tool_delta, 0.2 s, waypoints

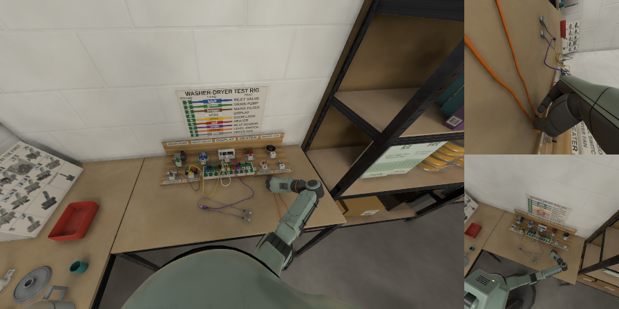R 240 787 521, -5 69 72, -100 -2 -6, 3, tips 19 41 148, 21 73 150, 8 53 89, -13 49 79. Base. Head -17 46. Camera 1627, 0 72 70, 100 0 0

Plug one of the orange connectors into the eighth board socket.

R504500504500500500497t500504499i500494499m500499496r500500498 B500500500 E501503
